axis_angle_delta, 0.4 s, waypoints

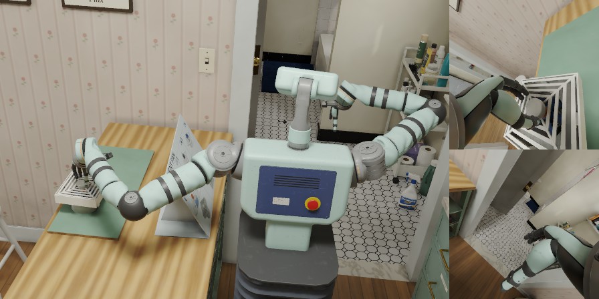R 445 -174 272, 0 0 -100, 100 0 0, 81, tips 13 -10 103, 18 89 104, 3 90 105. L 138 733 130, -1 0 -100, -72 -69 1, 45, tips 12 -10 105, 21 -67 105, 6 -68 106. Base. Camera -1337 172 1207, 85 3 -52, 7 -100 5

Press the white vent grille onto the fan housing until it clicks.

right position: 0.0 0.0 0.0; rotation: 1.00 0.06 0.03 0.1; thumb: 0.0 0.0 0.0
left position: -0.6 -3.0 5.3; rotation: -0.06 0.65 -0.76 0.1; gripper: 5.1; thumb: 0.0 0.3 0.0; index: -0.1 -0.3 0.0; middle: 0.0 -0.3 0.0
base: 0.0 0.0 0.0
